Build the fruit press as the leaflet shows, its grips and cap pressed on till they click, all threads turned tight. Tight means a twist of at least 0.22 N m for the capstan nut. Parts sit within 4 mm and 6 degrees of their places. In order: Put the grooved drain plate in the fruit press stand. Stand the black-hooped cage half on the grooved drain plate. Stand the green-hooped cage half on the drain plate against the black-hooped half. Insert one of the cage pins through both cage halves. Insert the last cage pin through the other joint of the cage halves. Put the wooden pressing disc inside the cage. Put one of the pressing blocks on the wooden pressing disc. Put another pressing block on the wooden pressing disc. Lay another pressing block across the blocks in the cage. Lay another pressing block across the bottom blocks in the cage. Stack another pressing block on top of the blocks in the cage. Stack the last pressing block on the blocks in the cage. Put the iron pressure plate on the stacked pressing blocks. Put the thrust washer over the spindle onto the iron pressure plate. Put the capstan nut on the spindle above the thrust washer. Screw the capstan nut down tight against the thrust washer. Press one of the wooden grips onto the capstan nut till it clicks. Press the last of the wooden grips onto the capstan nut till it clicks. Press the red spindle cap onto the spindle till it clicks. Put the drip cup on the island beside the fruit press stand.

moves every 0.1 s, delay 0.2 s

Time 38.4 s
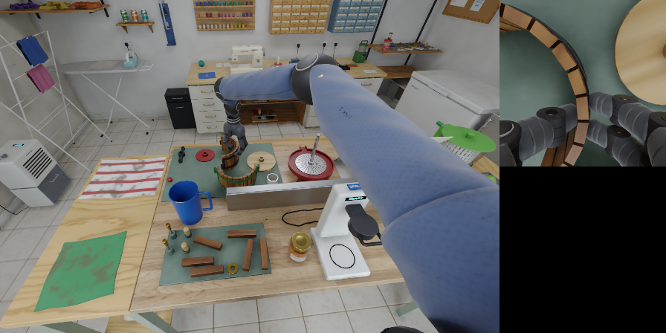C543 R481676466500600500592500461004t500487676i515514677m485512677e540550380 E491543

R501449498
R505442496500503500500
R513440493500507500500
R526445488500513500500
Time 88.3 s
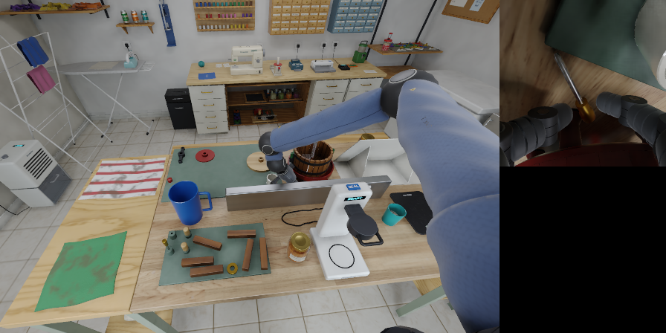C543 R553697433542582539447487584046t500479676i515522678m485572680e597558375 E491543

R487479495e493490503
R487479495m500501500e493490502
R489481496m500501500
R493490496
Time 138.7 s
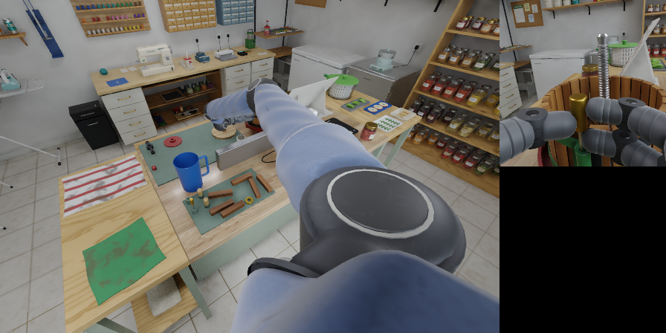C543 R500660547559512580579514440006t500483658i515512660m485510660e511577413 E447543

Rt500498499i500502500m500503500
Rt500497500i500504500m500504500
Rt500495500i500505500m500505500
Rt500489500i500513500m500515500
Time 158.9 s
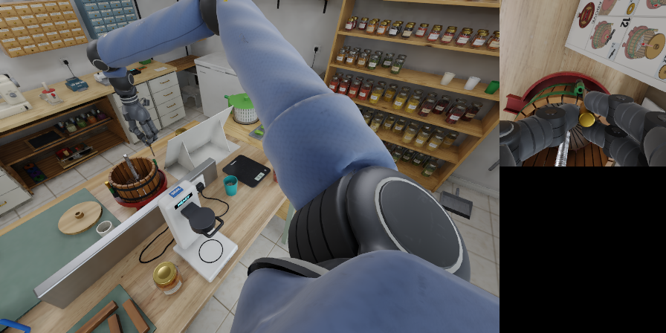C543 R387640439501600499593499463002t500486676i515511678m485510678e486518404 E447543

hold
R497501497
R495503497499500500500
R495504496
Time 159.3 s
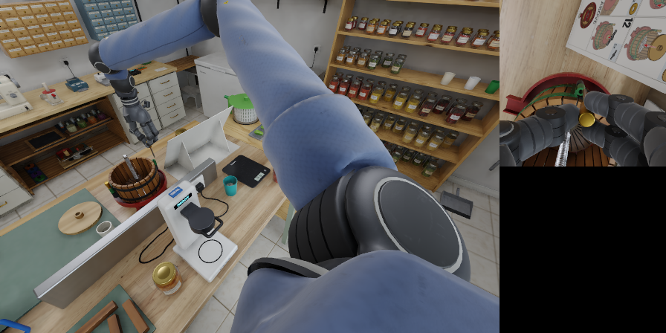C543 R386640438500600499593500463002t500486676i515511678m485510678e485518404 E447543

R497503496499500501500
R499501496499500501500
R501499498
R500501498
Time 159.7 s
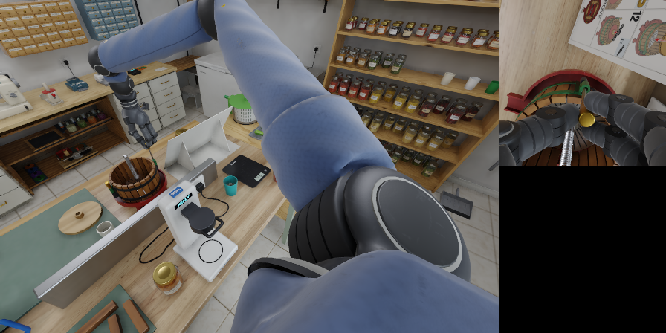C543 R385642437499600498593500463002t500486676i515511678m485510678e485520404 E447543

R500504498
R500506498
R500506498
R499505499
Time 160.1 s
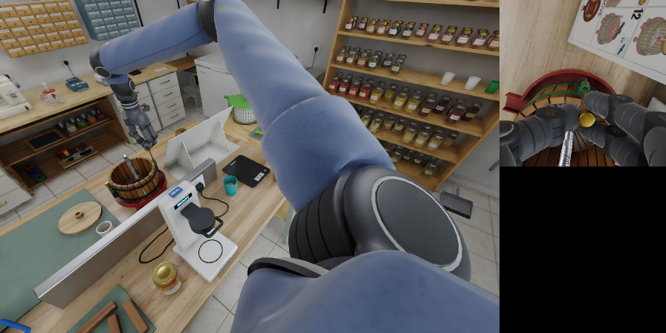C543 R385645438499600497593500463002t500486676i515511678m485510678e484521404 E447543

R499504499e493514501
R498503499e494517502
R499504499e494516502
R499504499e494513501
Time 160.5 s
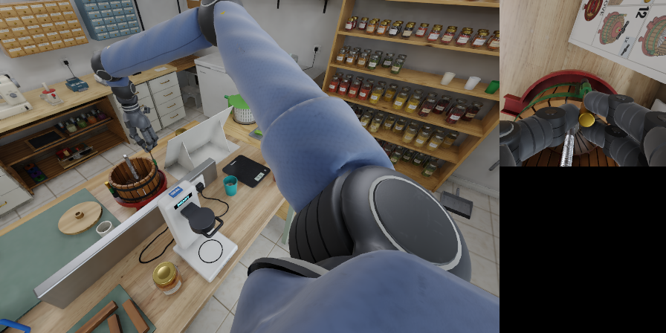C543 R384647438499600497593500463002t500486676i515510678m485510678e483525405 E447543

R500504498e494510500
R500501498
hold
hold
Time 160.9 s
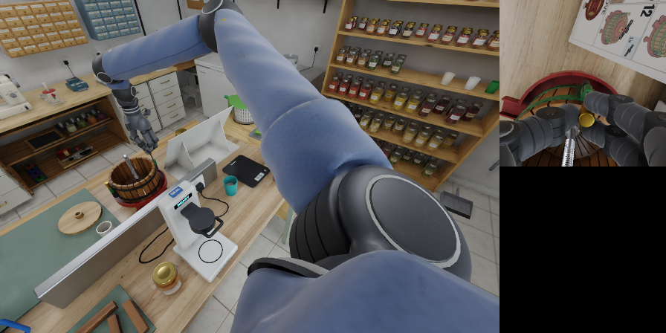C543 R384649438499600497593500463002t500486676i515510678m485510678e483527405 E447543

hold
hold
hold
R501498498
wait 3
R498498499
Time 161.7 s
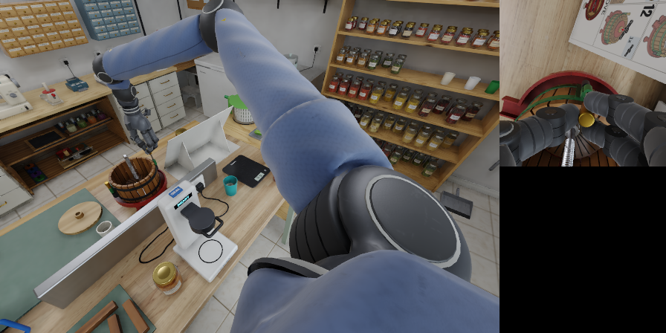C543 R384649438499600497593500463002t500486676i515510678m485510678e483527405 E447543

R496498501
R496498500
R499498498
R503498496
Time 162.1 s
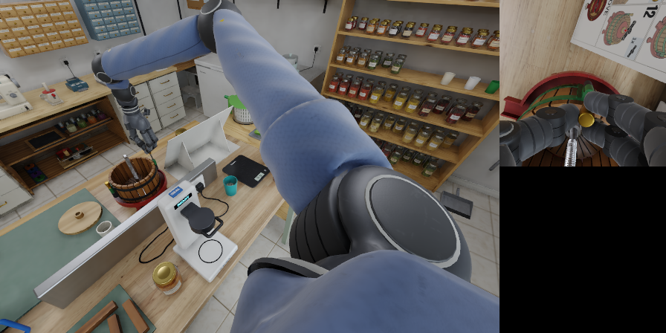C543 R383649439499600497593500463002t500486676i515510678m485510678e482527405 E447543

R507498495
hold
hold
R500498498
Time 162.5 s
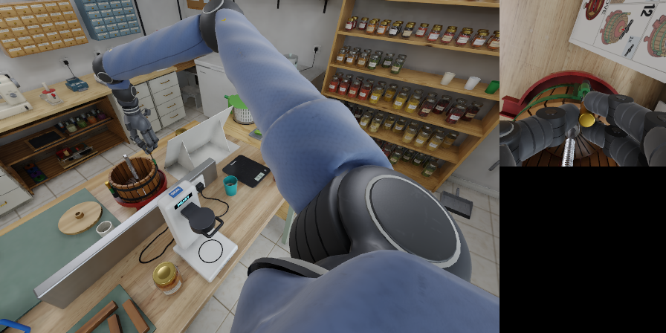C543 R384649438499600497593500463002t500486676i515510678m485510678e484527406 E447543

hold
hold
R501501498
R501505498
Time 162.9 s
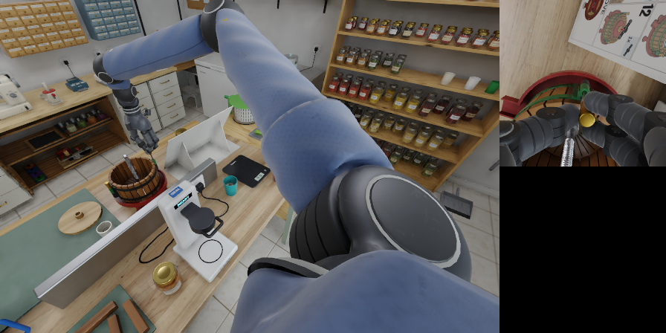C543 R384649438499600497593500463002t500486676i515510678m485510678e484527405 E447543

R501507498
R500508498
R500509498
R501511498
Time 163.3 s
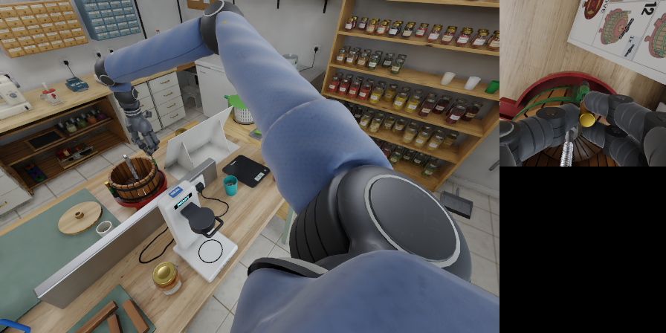C543 R384652438499600497593500463002t500486676i515510678m485510678e483529406 E447543

R503510497
R504508496
R504504496
R504502496
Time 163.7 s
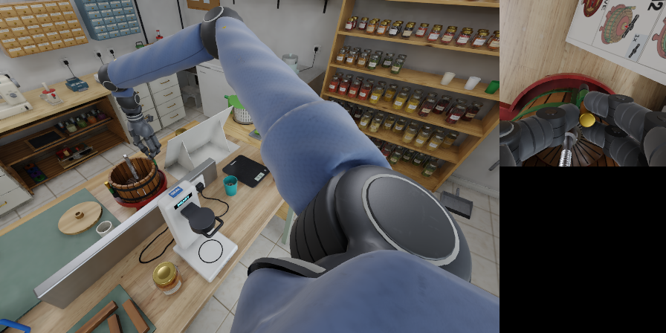C543 R385657437499600497593500463002t500486676i515510678m485510678e484532406 E447543

hold
hold
R500500498
R499500499
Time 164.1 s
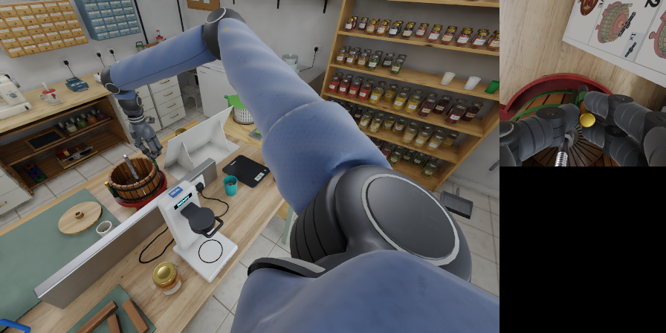C543 R386658437499600497593500463002t500486676i515510678m485510678e485532407 E447543

hold
hold
hold
R501500500
R501500501
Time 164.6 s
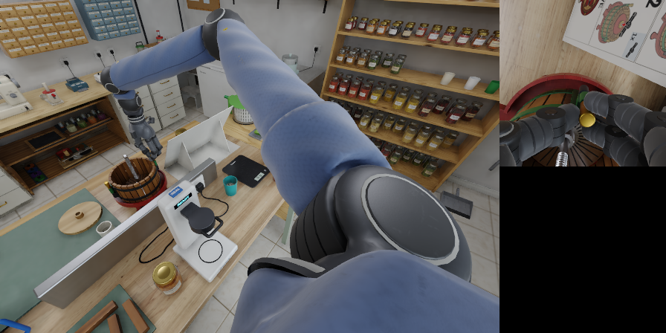C543 R386658437499600497593500463002t500486676i515510678m485510677e484532407 E447543

R502500502
R502499502
R502499501
hold
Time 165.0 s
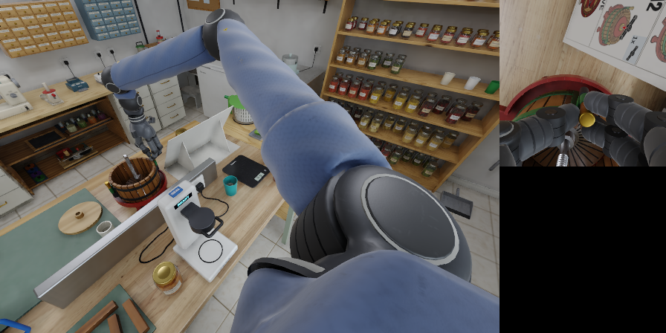C543 R386658438499600497593500463002t500486676i515510678m485510677e484533407 E447543

R501499498
R500500497
hold
hold
R501499500
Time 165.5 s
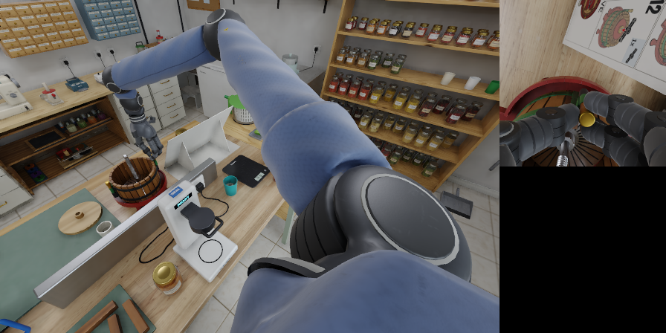C543 R386658438499600497593500463001t500486676i515510678m485509677e484533407 E447543

R501499502
hold
hold
R500499498
R500500496
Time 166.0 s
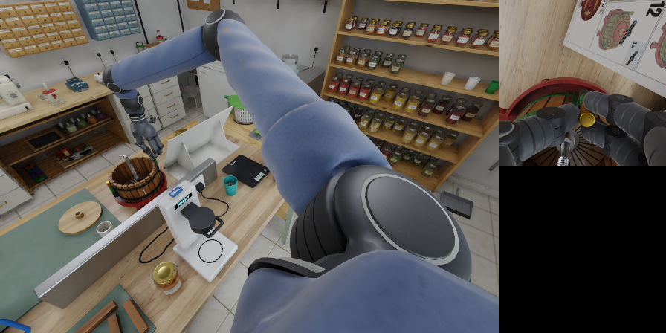C543 R386658439499600497593500463001t500486676i515510678m485510677e484533407 E447543

hold
hold
hold
Rt500503499i500498499m500499500
